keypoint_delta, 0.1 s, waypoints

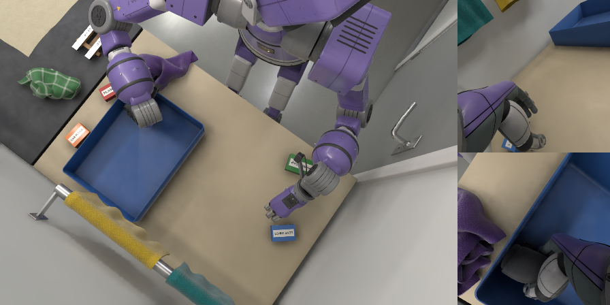R -307 1261 348, -68 53 51, 42 85 -32, 24, tips 15 25 124, 21 64 125, 4 65 125, -13 60 122. L 153 1218 29, 0 100 0, 78 0 63, 40, tips 15 -19 124, 21 -75 125, 4 -75 125, -12 -75 122. Base. Camera 1302, 0 99 15, 100 0 0

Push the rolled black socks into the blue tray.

R498491501504514498516522488t500496500i500507500m500507500r500510500 L501500500503499504496500498t500500500i500499500m500500500 B500500500
